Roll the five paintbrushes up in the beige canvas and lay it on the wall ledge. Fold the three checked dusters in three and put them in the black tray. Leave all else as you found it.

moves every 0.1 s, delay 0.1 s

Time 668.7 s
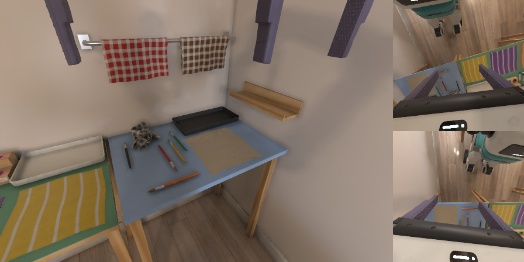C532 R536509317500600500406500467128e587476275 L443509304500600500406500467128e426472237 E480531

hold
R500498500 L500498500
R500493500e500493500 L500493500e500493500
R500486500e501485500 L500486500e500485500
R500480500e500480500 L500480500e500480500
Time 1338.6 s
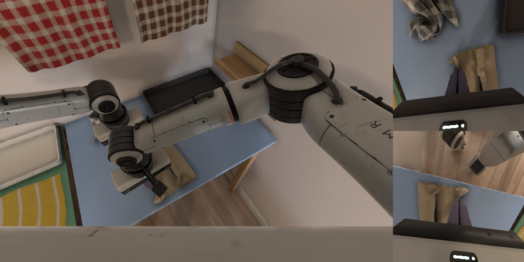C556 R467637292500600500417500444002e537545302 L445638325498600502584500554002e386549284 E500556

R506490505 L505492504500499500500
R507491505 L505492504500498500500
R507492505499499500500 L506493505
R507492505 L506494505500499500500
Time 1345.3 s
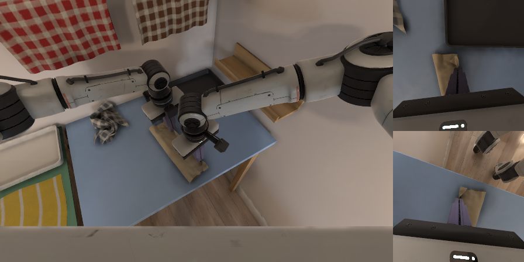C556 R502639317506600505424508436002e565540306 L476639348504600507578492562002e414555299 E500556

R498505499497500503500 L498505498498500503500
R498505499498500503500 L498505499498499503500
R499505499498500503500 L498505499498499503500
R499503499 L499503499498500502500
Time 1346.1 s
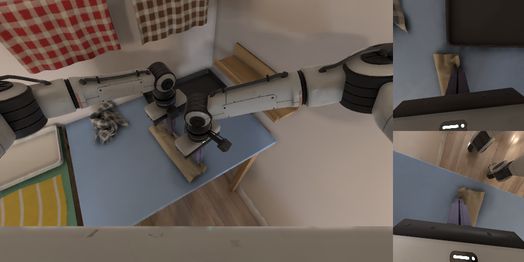C556 R500642317500600500423500436002e568543305 L475642348498600503578500563002e419556301 E500556

hold
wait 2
R500501500 L500501501
R500502500 L500502501
R500502500 L500503500
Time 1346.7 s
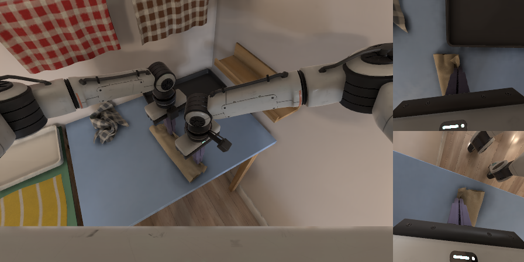C556 R500642317500600500423500436002e568543305 L475642348498600503578500563002e419556301 E500556

R501502501500500500511 L501502501500500500511
R503501503 L503501502
R505501504500500500518 L505501503500500500518
R504501503 L505501503
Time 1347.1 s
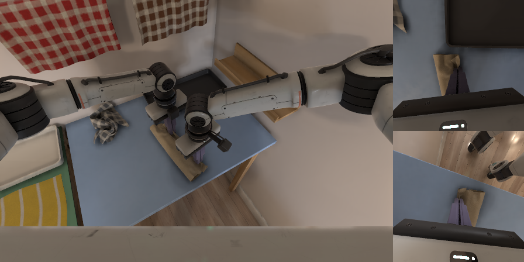C555 R499646317500600500424500435005e567547305 L473646347498600503577500564002e419559299 E500556

R503501502500500500507 L503501503500500500507
R503501503 L503501503
R503501503500500500507 L503501503500500500507
R503501503 L503501503
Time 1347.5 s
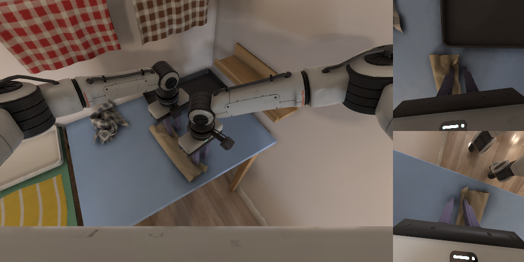C555 R501646318500600500424500435027e568547305 L475646348498600502577500564027e421560299 E500556

R503501502 L502501502
hold
hold
hold
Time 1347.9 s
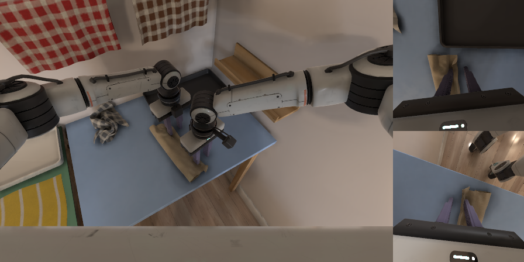C555 R502646319499600500424499435034e569547305 L476646349498600502577500564035e422560300 E500556

hold
hold
hold
hold
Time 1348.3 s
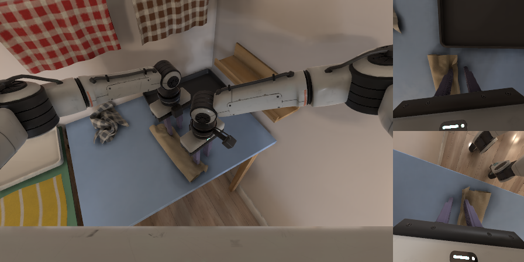C555 R502646319499600500424499435034e569547305 L476646349498600502577500564035e422560300 E500556

hold
hold
hold
hold
hold
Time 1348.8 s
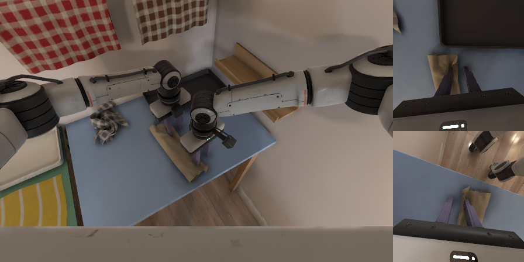C555 R502646319499600500424499435034e569547305 L476646349498600502577500564035e422560300 E500556

hold
hold
hold
R499497500501500498500 L499498501501500500500
R498495500 L498495500502500499500
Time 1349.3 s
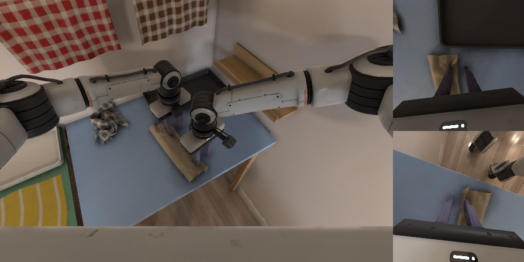C555 R502646319500600500424500435034e569547305 L476646349498600502577500564034e422560300 E500556

R496495498502500498500 L497495498502500498500
R495497497502500498500 L496497497502500498500
R497501498502500498500 L497502498502500498500
R499504500 L499505499
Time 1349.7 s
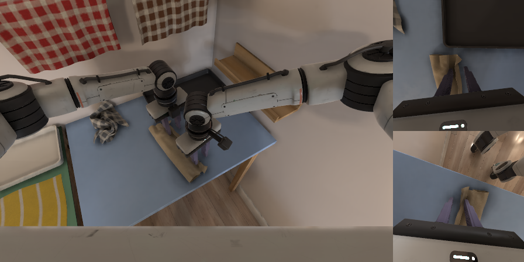C556 R502641318503600503423504436034e568542305 L477641349500600506578496563034e419556301 E500556

R500504500500500499500 L500504500500500499500
hold
L499500500
hold
